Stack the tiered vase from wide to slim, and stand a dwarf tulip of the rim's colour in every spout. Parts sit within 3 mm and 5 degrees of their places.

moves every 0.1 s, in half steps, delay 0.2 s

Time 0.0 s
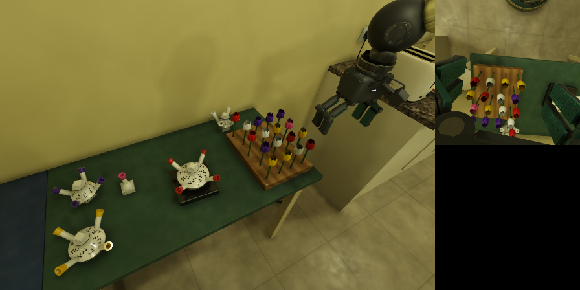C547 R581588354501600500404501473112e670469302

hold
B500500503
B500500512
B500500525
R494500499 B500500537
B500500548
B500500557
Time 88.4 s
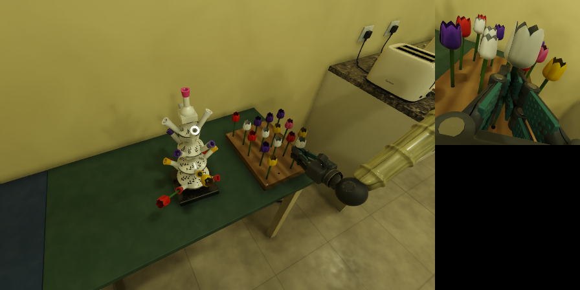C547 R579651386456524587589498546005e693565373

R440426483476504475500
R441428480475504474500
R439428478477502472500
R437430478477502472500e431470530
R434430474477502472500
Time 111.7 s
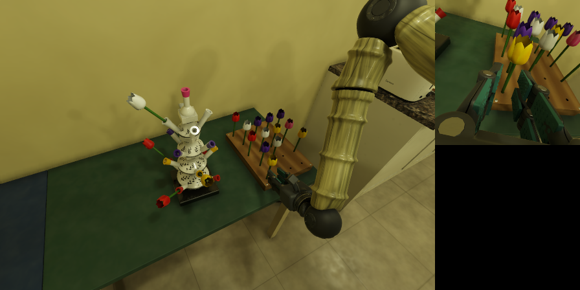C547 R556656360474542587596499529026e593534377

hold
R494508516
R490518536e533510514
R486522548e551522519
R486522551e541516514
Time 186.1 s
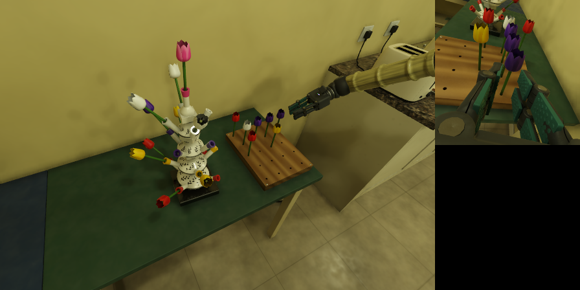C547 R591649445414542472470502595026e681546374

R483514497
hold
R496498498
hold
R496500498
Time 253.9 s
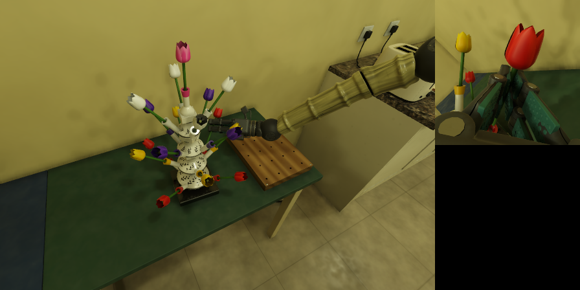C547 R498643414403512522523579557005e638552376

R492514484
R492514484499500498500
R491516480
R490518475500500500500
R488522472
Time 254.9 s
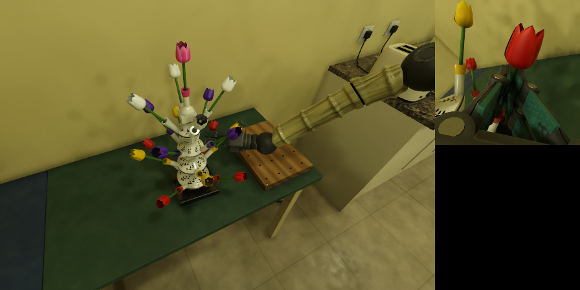C547 R494652403403513522524579556005e633558376

hold
hold
R500500500
hold
hold
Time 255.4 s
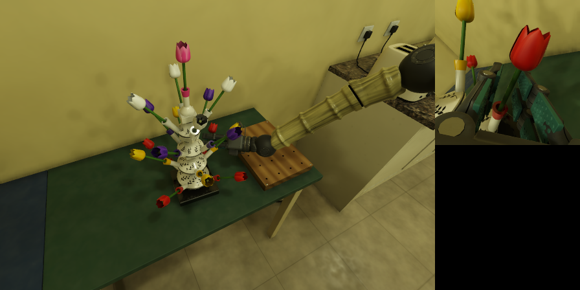C547 R493654402403513522523579556026e632559375

hold
R511498498
R524496493e517490503
R541492489e532480505
R558490485
R574486484
R586480481
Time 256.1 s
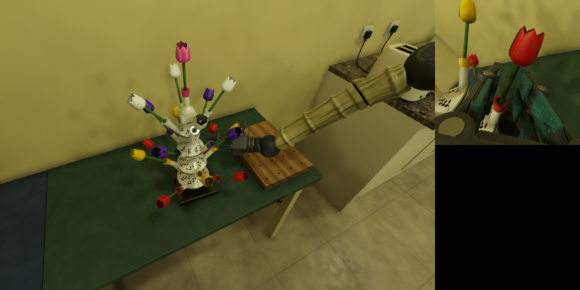C547 R498653401403513523524579556026e636557376

R590474476
R592466469
R583462456502502499500
R573460441504506499500e572460492
R558458425509508499500
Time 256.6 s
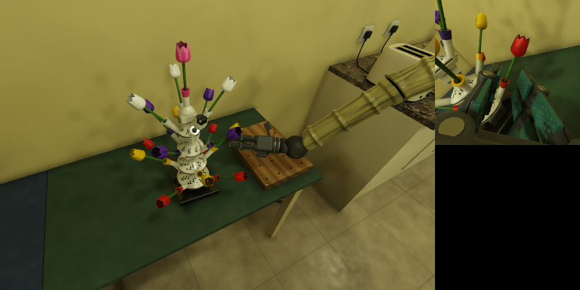C547 R522647395404513523524579556026e658549377

R544462415512510497540
R533464410518514498540
R527468404522516500540
R518470401527514504540
R512472400531514506535
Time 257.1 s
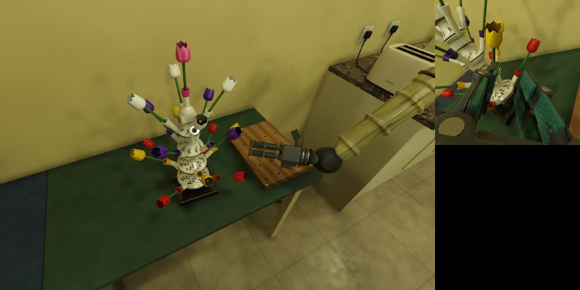C547 R537636375407512534532573561044e671540375

R505474405533514509500
R501474405532514512500
R498474407532514515500
R495476407532512515500
R492478409532510515500
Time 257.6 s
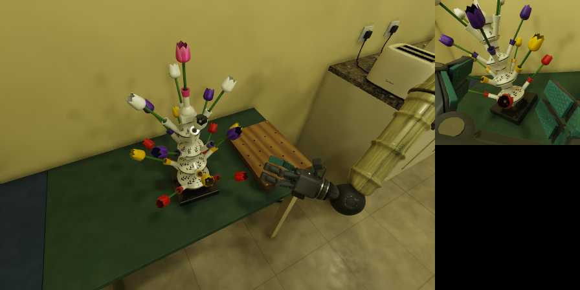C547 R541629349412496547537556574099e659547377

R489478413527508515500e428578493
R487484431519506511500e466582492
R490490453513504508500e491568494
R495494475e497540495
Re499514498
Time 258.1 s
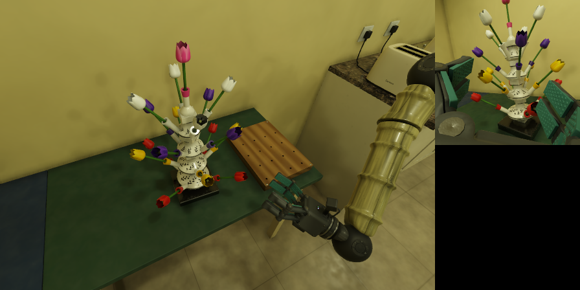C547 R539623325419474552540540582099e642569376

hold
hold
R501496519501496502460
R498494543502492503460
R497496570504484507460
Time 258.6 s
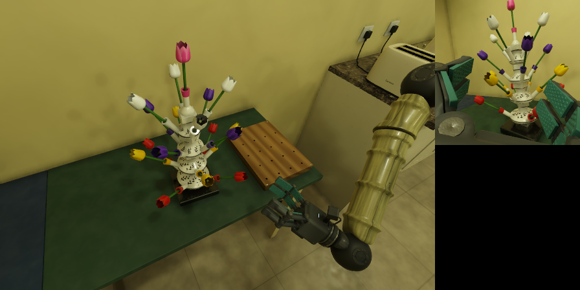C547 R539622323419471552539540583099e642571376

R496500590506476508460
R495508600504474507477
R492518599504474502500e537452501
R488528597502474499500
R485534595501478497500
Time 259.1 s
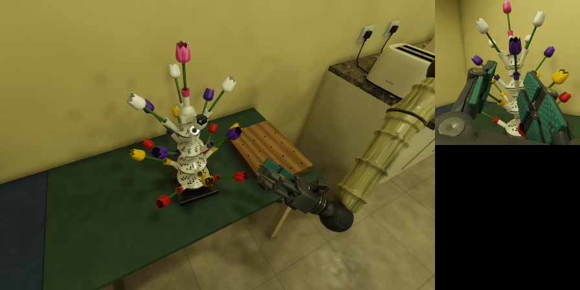C547 R538622343414464536522538590042e655560377

R480544591497484492500e493486500
R473550586494488487500e478492500
R457552575491492487500
R445548561490496485500
R432532539493500486500e438500498
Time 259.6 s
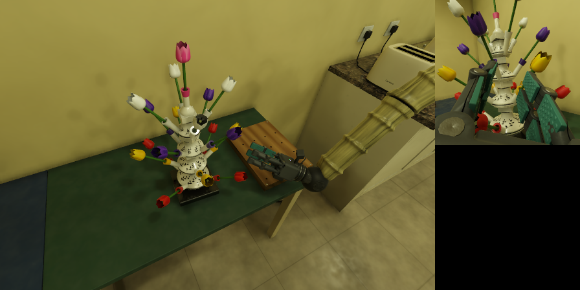C547 R533633368407468519505539592041e656554377

R422506521495502489500e437492497
R425492510496502493500
R437490507
R447486507
R456490506500502500493
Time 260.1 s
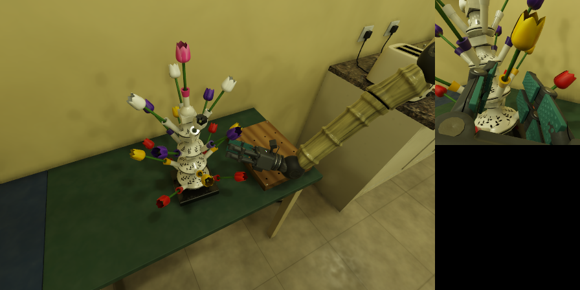C547 R514639379404478518507544590041e641554377

R465492502
R477494501
hold
hold
R502500499
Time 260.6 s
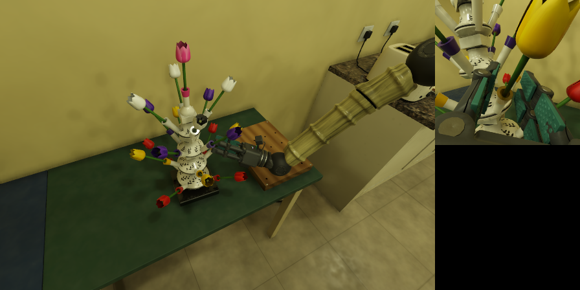C547 R503636381404478519508544590034e634554376

hold
R500500500500500500493
hold
hold
hold
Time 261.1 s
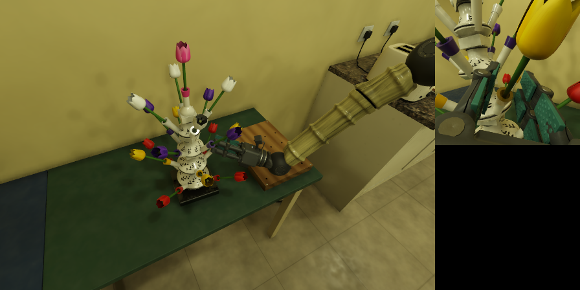C547 R503636381404478519508544590028e634555376

R499498498500500500497
hold
R500500500500500500495
R500500500
hold
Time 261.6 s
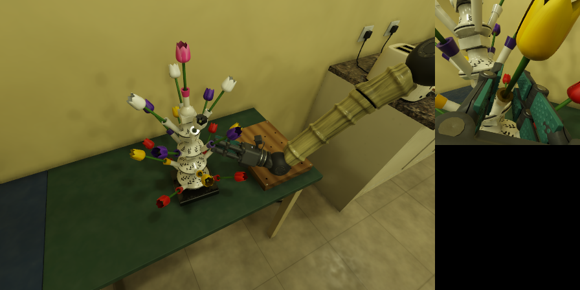C547 R503636381404478519508544589023e634554376

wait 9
R503500501
hold
hold
hold
hold
R503498501
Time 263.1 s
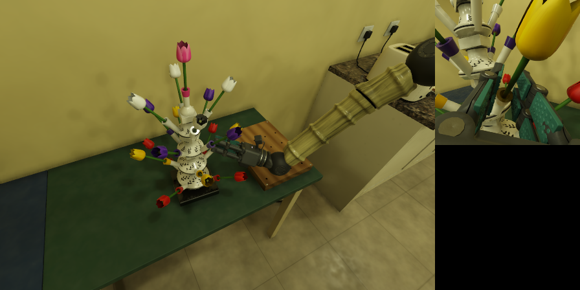C547 R503636381404478519508544589023e634555376

hold
hold
hold
hold
hold
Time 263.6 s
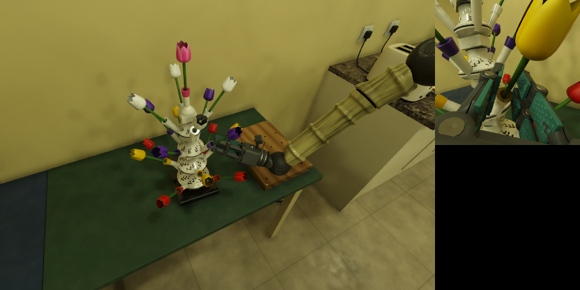C547 R503636381404478519508544589023e634554376

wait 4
R500498500500500500510
R500498500500500500503
R500500500500500500515
hold
R498500497
hold
hold
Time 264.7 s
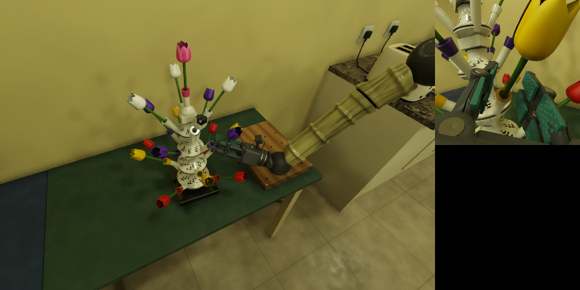C547 R503636381404478519508544589040e634554376

R500498500
hold
R501500502
hold
hold
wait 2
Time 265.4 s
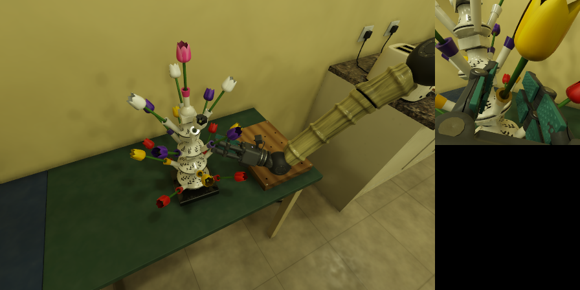C547 R503636381404478519508544589040e634554376

R499500498
hold
R499498498
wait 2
R512504497
R529506493
R548510489
R564514488499500498500
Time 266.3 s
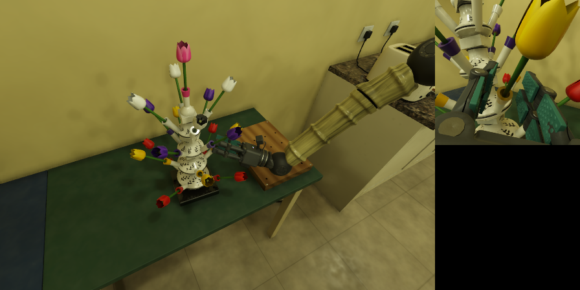C547 R505637380404478519508544589040e635554376

R576518487488500493500
R580514489481502489500e560472503
R585494491483504490500
R585472491493504493500
R573450487507504500500
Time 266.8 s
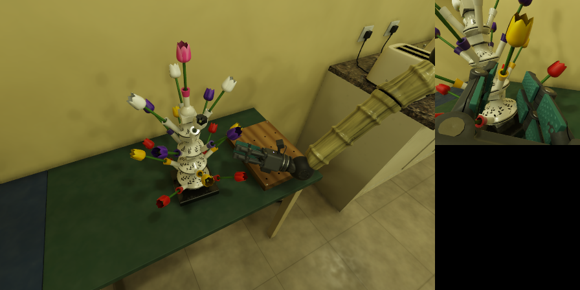C547 R525640377404486522512552585040e649552377

R555442482518502505510
R537454480517500503500
R523472480509500503500
R511488488504500502500
hold
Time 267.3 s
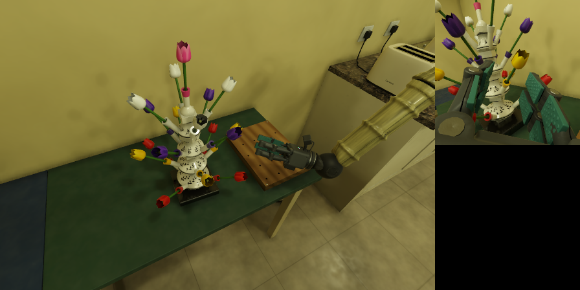C547 R541628373404484524514545588050e669542376

hold
hold
R514500503495496496500e508482497
R530504509492492491500
R549506515487486485500
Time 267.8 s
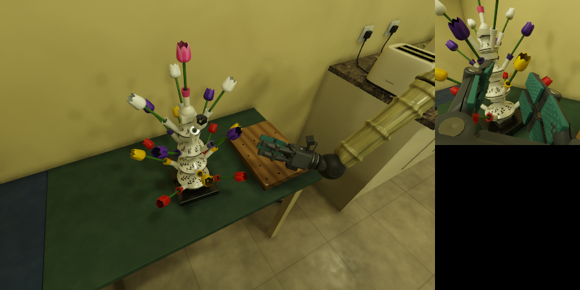C547 R543628373404485523514546588050e670540375

R559510520482480481500
R565510521482474481500
R566510523482472481500e531444481
R566512526486468483500e507446486
R570516528491466487500e493456490
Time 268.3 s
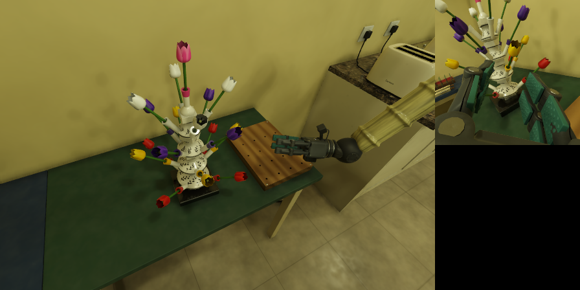C547 R557630377400501507506555583050e681531372

R575522529497468488500e485472496
R576524526500470493500e478484500
R558520518502476496500e482496502
R537516511502484496500
R518506505
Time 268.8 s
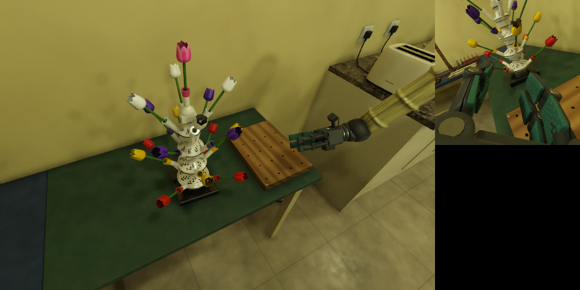C547 R577636385403511478489560579050e680521370

hold
hold
hold
R497500499
B506500501
B518500504
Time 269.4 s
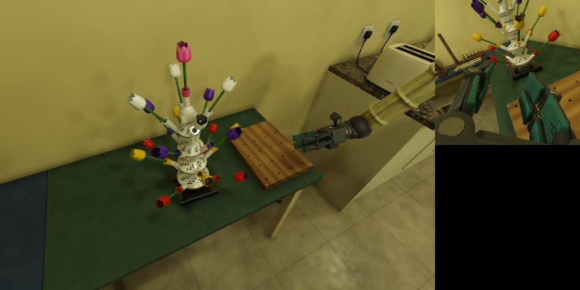C547 R581637386404512474486559579050e679521370

B530500507
B540500510
B548501512
B554501514
B559501514
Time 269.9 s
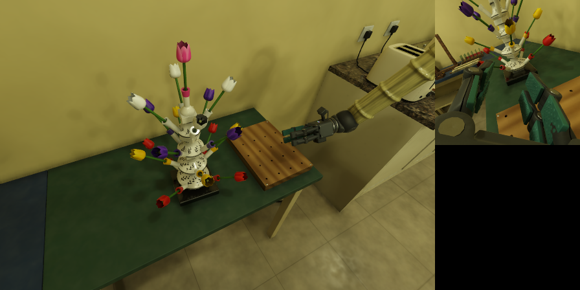C547 R570637395405512472484559579050e668521381

B560501514
B558501514
B553501513
B545500511
B536500509
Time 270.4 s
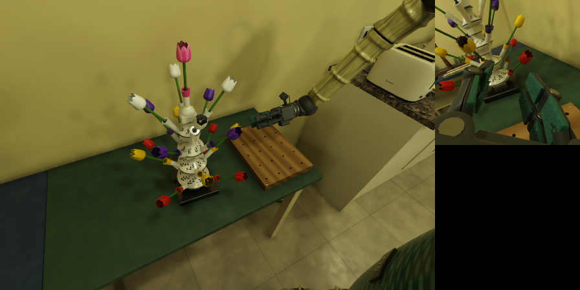C547 R537637419407512466479559578050e633521413

B525500508
B513500504
hold
hold
hold
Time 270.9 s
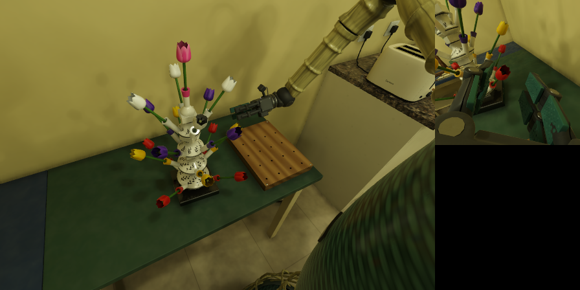C547 R523637429408512463477559577050e622521423

hold
hold
hold
hold
Re524510500
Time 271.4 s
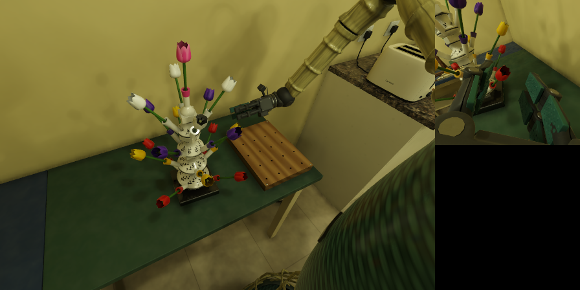C547 R523637428408512463477559577050e622521423

Re553524500
Re569534499
Re573538497
R499498498e567540496
Re563540493
